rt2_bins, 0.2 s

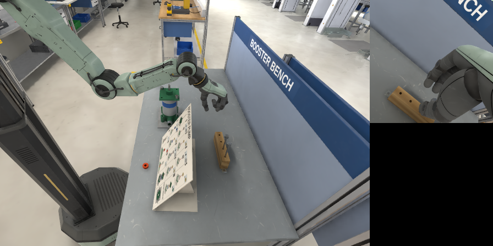R 642 -380 294, 5 0 -100, 92 -38 4, 28, tips 20 32 149, 31 80 150, 8 80 150, -13 49 79. Base. Camera 159 -857 808, 42 60 -68, 84 -54 4

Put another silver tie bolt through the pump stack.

0 134 93 114 128 128 102 193 128 128 128 128 128 128 128 128 128 128 128 128 128 128 128
